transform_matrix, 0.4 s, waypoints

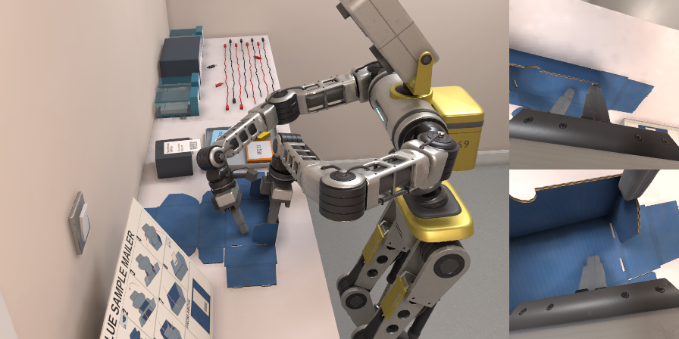R 473 68 897, -34 27 -90, 10 96 25, 0. L 400 121 962, 21 0 -98, 1 100 0, 0. Base. Camera 485 1296 1823, -3 -85 -52, -100 6 -4
right matrix: -0.936 0.101 -0.339 0.473 0.005 0.962 0.273 0.068 0.353 0.253 -0.901 0.897; gripper: 0.000
left matrix: -0.979 0.007 0.205 0.400 0.007 1.000 0.000 0.121 -0.205 0.002 -0.979 0.962; gripper: 0.000
base: 0.000 0.000 0.000

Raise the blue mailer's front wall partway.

right matrix: -0.941 0.097 -0.325 0.476 0.015 0.969 0.245 0.059 0.339 0.226 -0.913 0.901
left matrix: -0.987 0.008 0.158 0.419 0.007 1.000 -0.003 0.141 -0.158 -0.002 -0.987 0.978
